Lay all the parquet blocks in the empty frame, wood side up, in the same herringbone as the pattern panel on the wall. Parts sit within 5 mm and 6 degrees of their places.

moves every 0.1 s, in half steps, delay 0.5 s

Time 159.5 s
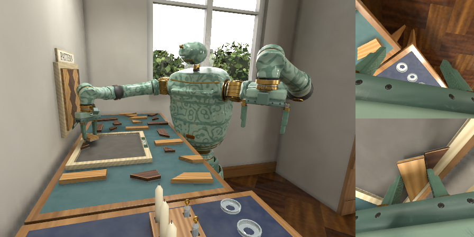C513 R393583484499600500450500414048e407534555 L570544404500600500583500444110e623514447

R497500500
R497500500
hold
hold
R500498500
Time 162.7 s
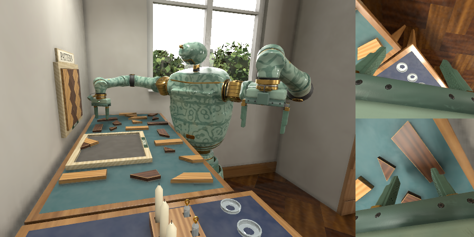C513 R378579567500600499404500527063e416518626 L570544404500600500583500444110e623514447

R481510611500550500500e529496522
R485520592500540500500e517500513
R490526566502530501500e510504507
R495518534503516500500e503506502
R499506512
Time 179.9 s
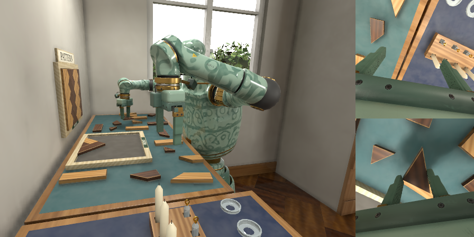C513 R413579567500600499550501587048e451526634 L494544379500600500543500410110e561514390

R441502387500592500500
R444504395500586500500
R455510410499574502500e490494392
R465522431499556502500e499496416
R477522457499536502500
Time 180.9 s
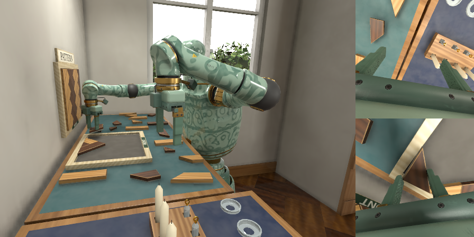C513 R385582511499600501588501453048e427532571 L494544379500600500543500410110e561514390

R499498502
hold
R499498502
hold
hold
R502498501
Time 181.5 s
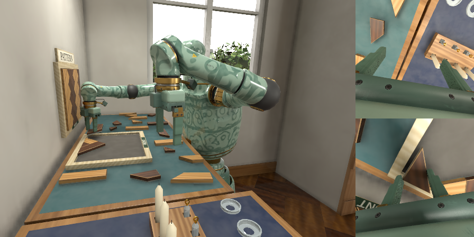C513 R384583510499600500587501450048e427533569 L494544379500600500543500410110e561514390

hold
R500506503501502498500
R502514504
R503526502503500500500
R500532503
R496524502
R492508501
R493502500
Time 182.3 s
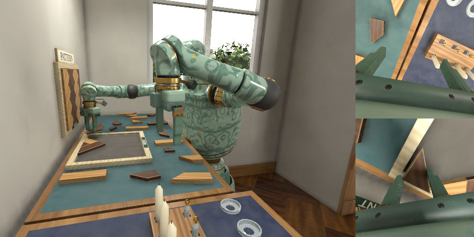C513 R383583511499600501586501449048e427533568 L494544379500600500543500410110e561514390

R494502501
R496502502
hold
hold
R500500500500500500515
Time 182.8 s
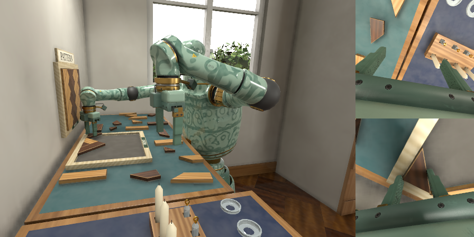C513 R382589511499600502586502450048e428536567 L494544379500600500543500410110e561514390

hold
R502500501
hold
R502494501
R500476500
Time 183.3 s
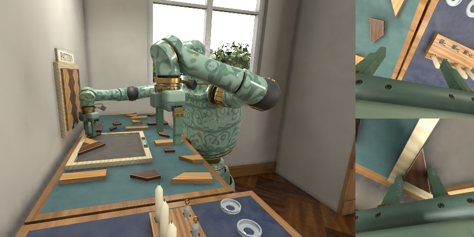C513 R382590511499600502586501449048e428536566 L494544379500600500543500410110e561514390

R502458504500498500500
R511448521500490500500
R522450544500478500500
R532466570500464500500
R542486590500454500500
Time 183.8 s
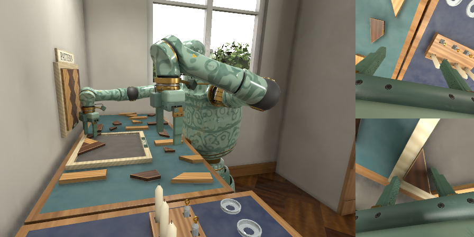C513 R382590511500600502586501449063e428536566 L494544379500600500543500410110e561514390

R548498605500446500500
R551500612500442500500
R554498614498442499500
R555500615500442497500
R555500615501440498500
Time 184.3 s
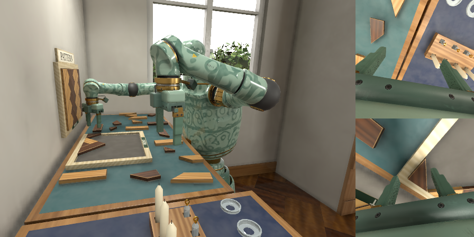C513 R385579520499600502593502463063e427531579 L494544379500600500543500410110e561514390

R554500614501440498500
R554500614501440498500
R554500614501440498500
R554498614501442498500
R554500614503442500500
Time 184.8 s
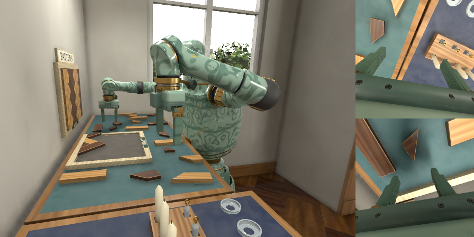C513 R399578549499600500599501514063e435530612 L494544379500600500543500410110e561514390

R552506607502444501500
R546512598501450498500
R536520578501460498500
R526524558501470498500
R514516531500484500500
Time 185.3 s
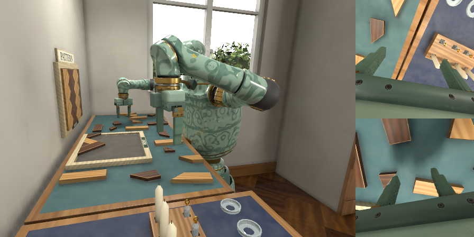C513 R413578579499600500577501563063e456525638 L494544379500600500543500410110e561514390

R506506509
hold
hold
R500522503501502498500
R500542503
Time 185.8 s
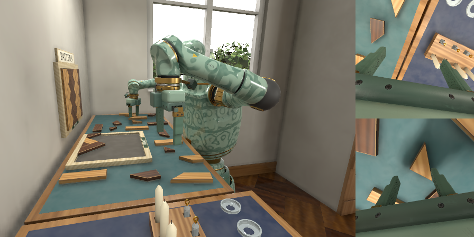C513 R424583602500600500545500590063e478520650 L494544379500600500544500410110e561514390

R499544502502502501500
R500534500
R503518500500500500500
hold
hold
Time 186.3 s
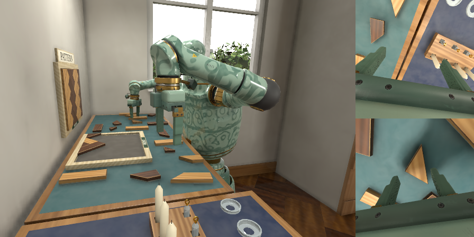C513 R424584603500600500543500590063e479520650 L494544379500600500543500410110e561514390

R500498500
hold
hold
R500500500500500500460
R500500500500500500460
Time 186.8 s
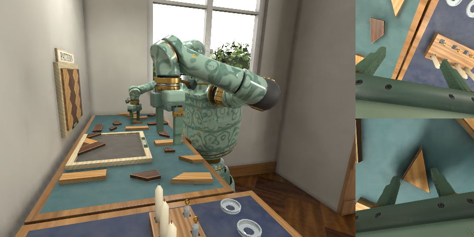C513 R425593604500600501544499590063e477521650 L494544379500600500543500410110e561514390

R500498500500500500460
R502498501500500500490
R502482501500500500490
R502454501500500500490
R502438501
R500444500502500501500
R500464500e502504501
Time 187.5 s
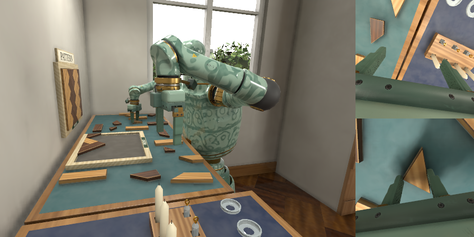C513 R424593603500600501544499590048e477521650 L494544379500600500543500410110e561514390

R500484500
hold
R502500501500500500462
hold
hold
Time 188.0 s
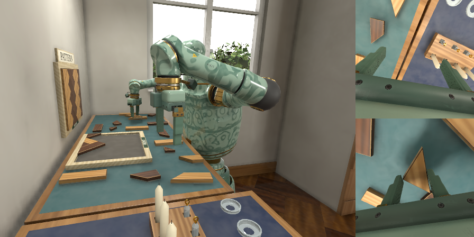C513 R424582604500600501544499590049e479520650 L494544379500600500543500410110e561514390

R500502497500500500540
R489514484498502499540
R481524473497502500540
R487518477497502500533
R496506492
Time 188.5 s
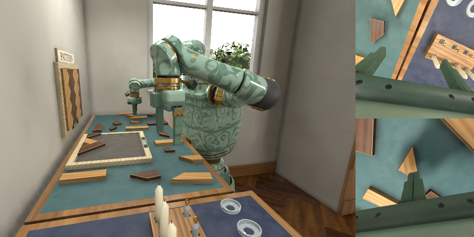C513 R424580604500600501544499590000e479520650 L494544379500600500543500410110e561514390

hold
hold
hold
hold
hold
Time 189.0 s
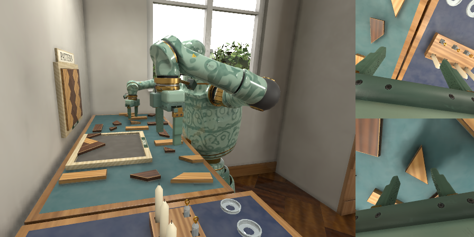C513 R422584599500600500545500589063e475521649 L494544379500600500543500410110e561514390

R502520501
R502542501501502498500
R503544500
R501534498
R500518500
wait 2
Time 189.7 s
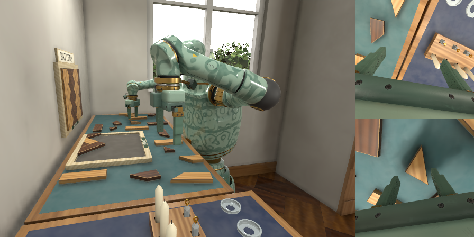C513 R422585599500600500545500589063e475521649 L494544379500600500543500410110e561514390

hold
hold
hold
R503498500
hold
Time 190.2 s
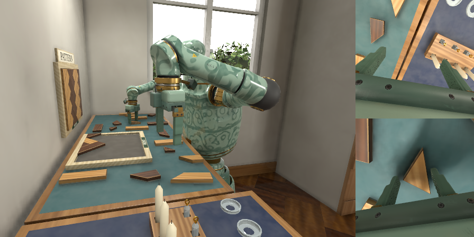C513 R422593600501600500546499589063e473522648 L494544379500600500543500410110e561514390

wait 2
R500500500500500500460
R500500500500500500460
R500500500500500500460
R501500498500500500490
R501484498500500500490
R502454501500500500490
R502438501502500501500
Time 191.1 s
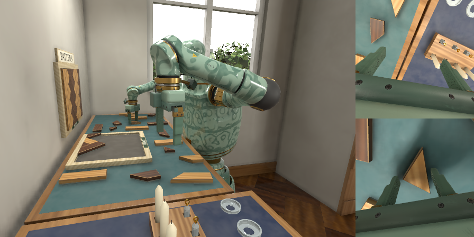C513 R422593599501600500546499589052e473522648 L494544379500600500543500410110e561514390

R502442501
R502462501
R502484501
hold
hold
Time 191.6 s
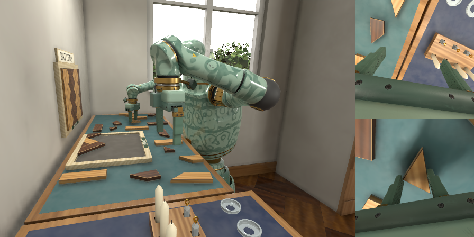C513 R422590599501600500546499589048e474522648 L494544379500600500543500410110e561514390

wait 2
B501503504
B504511516
B508522533
B511532549
B513540560
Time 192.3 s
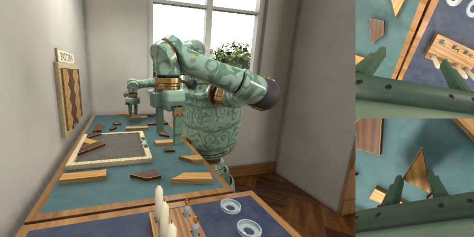C513 R422580599500600501546499589048e475521649 L494544379500600500543500410110e561514390

B513544566
B513544566
B513540561
B511534551
B508524537
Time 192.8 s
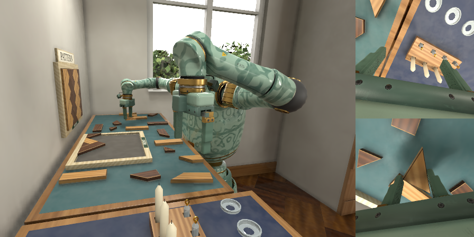C513 R417580573500600501536499593048e466521632 L513544362500600500553500415110e575514382

B504513520
hold
hold
hold
hold
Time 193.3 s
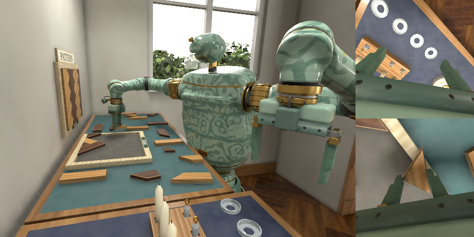C513 R416580520500600502514498599048e450521587 L556545335500600501570500429110e614514368

hold
hold
R500498497
R498494476500504500500
R493490450500508500500
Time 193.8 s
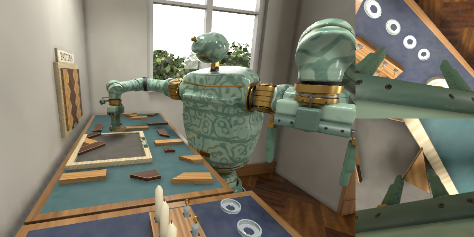C513 R416580516500600501512499599048e449521580 L560544334500600500572500431110e620514367

R486492419500512500500
R483496397500514500500
R483500381500516500500
R481500373499518502500
R482498368497520500500
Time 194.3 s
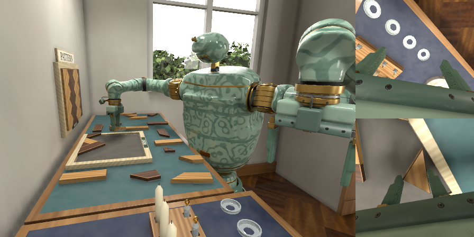C513 R416579512500600501514499599048e447521579 L561544334500600500572500431110e620514367

R481498367497520500500
R481498367500520500500e471504370
R481500370500518500500
R481498377499518502500
R482502388499516502500
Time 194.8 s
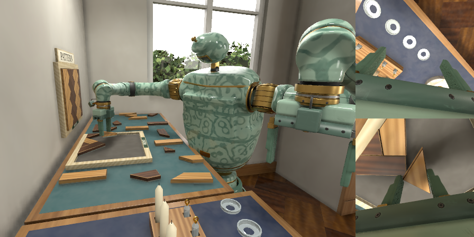C513 R412579486500600502527498596048e431528555 L560544334500600500572500431110e620514367

R486512409499512502500
R490522434499510502500
R493518467
hold
hold
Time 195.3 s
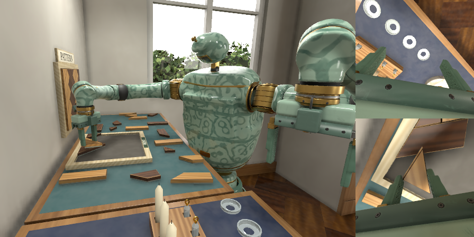C513 R407579451501600502544498590048e424529520 L560544334500600500572500431110e620514367

hold
hold
hold
R500508500497500500500
R500516500
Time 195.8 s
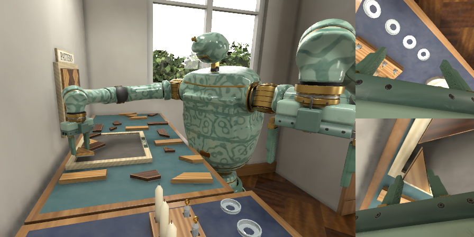C513 R404582436500600502550498586048e426531504 L560544334500600500572500431110e620514367

R500528500499500502500
R500532500
R497522498
R494508498
R494502495
R495504496
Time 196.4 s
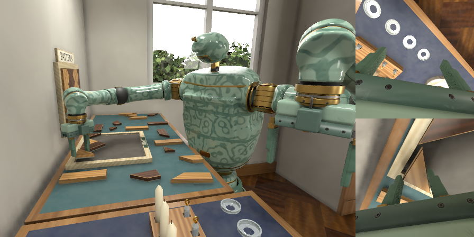C513 R404585436500600501550499586048e426532504 L561544334500600500572500431110e620514367

R497504498
hold
hold
hold
R500500500
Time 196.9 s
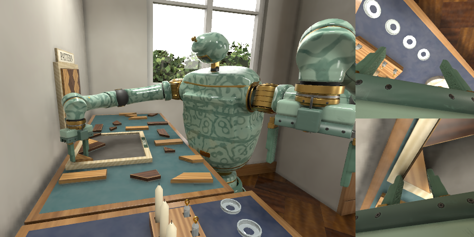C513 R403589435500600501550500586048e427535503 L561544334500600500572500431110e620514367

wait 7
R500500500500500500515
hold
hold
R502498501
R502492501
R499476502
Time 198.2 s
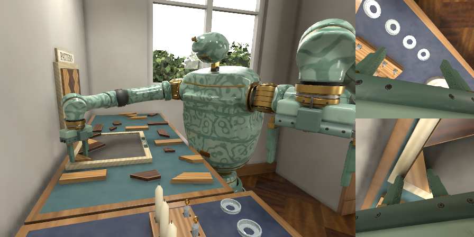C513 R403590434499600501551500586048e427535503 L561544334500600500572500431110e620514367

R504458501
R525450497500496500500
R552452492500492500500
R579470485500488500500
R600488481500486500500
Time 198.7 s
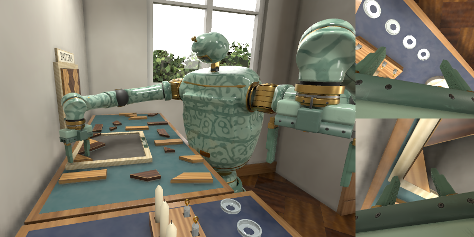C513 R403589434500600501551500586063e427535503 L561544334500600500572500431110e620514367

R615500477500484500500
R622500475500482497500
R626498473500480497500
R626498473501480498500
R627500476500482500500
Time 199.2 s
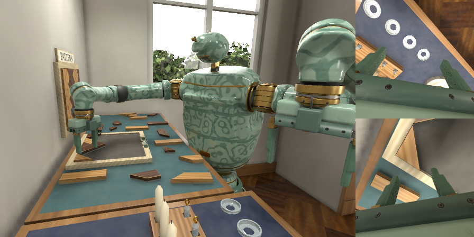C513 R415579432499600500545500589063e426530503 L561544334500600500572500431110e620514367

R627500476498482499500
R625500475500482497500
R625500475501482498500
R625498475501482498500
R625498475498482499500e556512427
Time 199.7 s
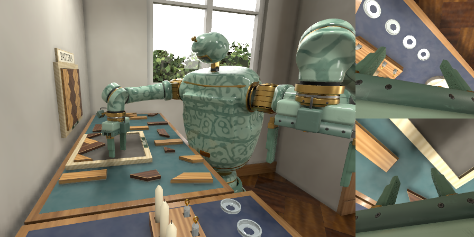C513 R445579425499600500530500595063e429532496 L561544334500600500572500431110e620514367

R625498475498482499500e563514427
R624500476500482497500
R615506477501482498500
R604512479500484500500
R583520483498488499500
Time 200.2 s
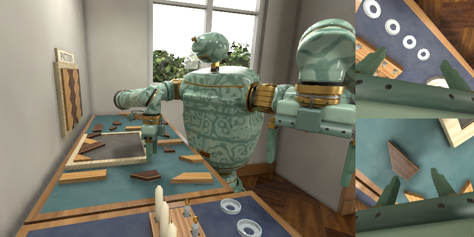C513 R482579418499600500512500599063e439534478 L561544334500600500572500431110e620514367

R560526491498492499500e539506475
R531516496e518498489
R508504499
hold
hold
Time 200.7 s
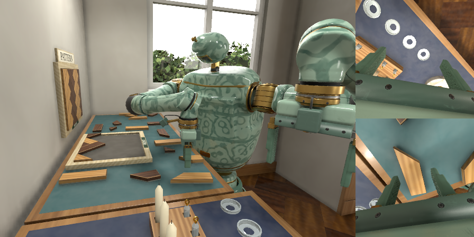C513 R512581411499600500497500600063e457536460 L561544334500600500572500431110e620514367

hold
R500502500
R497522498
R495542496500502500500
R494544498
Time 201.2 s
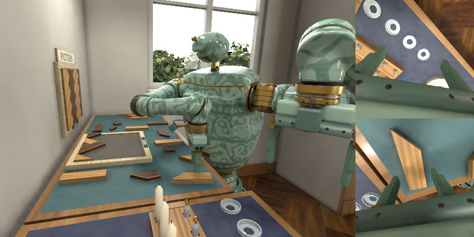C513 R518584410500600500494500600063e463536456 L561544334500600500572500431110e620514367

R497534500
R502518501
hold
hold
hold
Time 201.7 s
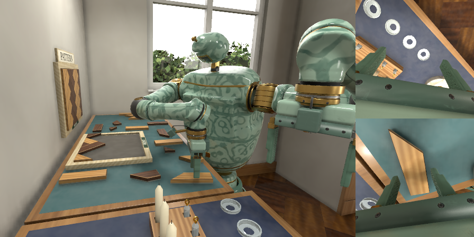C513 R517588410500600500495500600063e463539457 L561544334500600500572500431110e620514367

R500498500500500500460
R500498500500500500460
R500498500500500500460
R499498502500500500490
R500482503500500500490
R500452503500500500490
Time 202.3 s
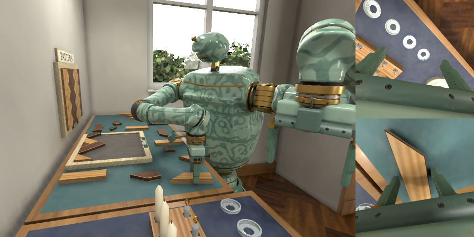C513 R517593410500600500495500600063e463542458 L561544334500600500572500431110e620514367

R488434506500490500500
R466434512500474500500
R437452523500456500500
R411476530498438499500
R391494537497424500500
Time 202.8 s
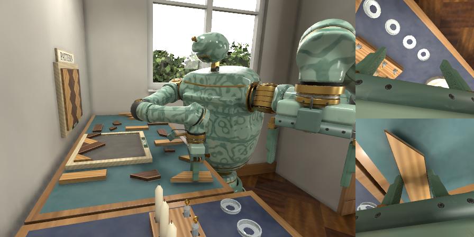C513 R517591410500600500495500600049e463541457 L560544334500600500572500431110e620514367

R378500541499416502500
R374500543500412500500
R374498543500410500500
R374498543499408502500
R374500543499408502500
